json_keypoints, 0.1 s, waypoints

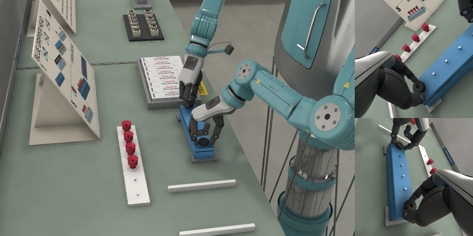R 365 -133 59, 0 0 -100, 62 79 0, 11, tips 16 29 124, 16 65 125, 6 45 62. L 364 58 58, 0 0 -100, -99 10 0, 14, tips 15 -27 124, 16 -69 125, 7 -45 69. Base. Camera 645 1083 805, -17 -82 -54, -98 18 3
{"right": {"points": [364.8, -133.1, 178.8, 355.2, -145.5, 58.8, 374.1, -121.4, 58.7], "thumb": [15.6, 29.1, 124.0], "index": [15.8, 65.0, 125.0], "middle": [6.4, 44.6, 62.3]}, "left": {"points": [363.7, 57.9, 177.8, 346.9, 60.3, 57.7, 381.1, 56.7, 57.8], "thumb": [14.9, -27.3, 124.1], "index": [15.6, -68.8, 125.1], "middle": [6.8, -44.6, 69.1]}, "base": [0.0, 0.0, 0.000]}

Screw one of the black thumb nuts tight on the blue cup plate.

{"right": {"points": [365.3, -133.0, 178.2, 358.5, -141.6, 58.3, 370.9, -125.8, 58.2], "thumb": [16.0, 40.2, 121.1], "index": [17.3, 52.2, 120.9], "middle": [6.4, 44.7, 62.3]}, "left": {"points": [363.6, 57.9, 178.4, 354.1, 59.5, 58.4, 374.0, 57.3, 58.5], "thumb": [16.1, -37.3, 122.1], "index": [16.1, -58.4, 123.1], "middle": [6.8, -44.8, 68.5]}, "base": [-0.2, 0.7, 0.000]}
